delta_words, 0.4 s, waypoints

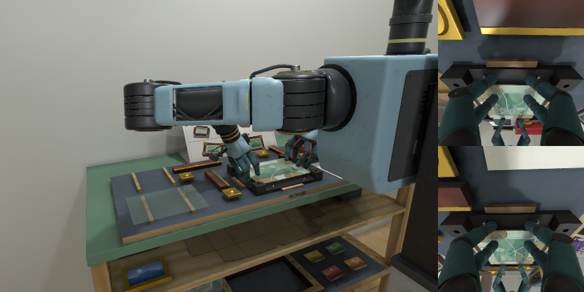R 267 360 921, -38 91 -17, 41 0 -91, 43, tips 18 -30 131, 19 30 131, -19 30 131, -19 -30 131. L 86 361 838, 38 91 17, -40 0 91, 44, tips 18 30 131, 19 -30 131, -19 -30 131, -19 30 131. Base. Camera 416, -1 31 95, 100 2 0

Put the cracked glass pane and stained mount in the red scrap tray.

R left 11 down 3 near 5 tipaway 0 close 1t500500500i500500500m500500500r500500500 L right 11 down 2 away 5 tipaway 0 close 1t500500500i500500500m500499500r500500500 B500500500
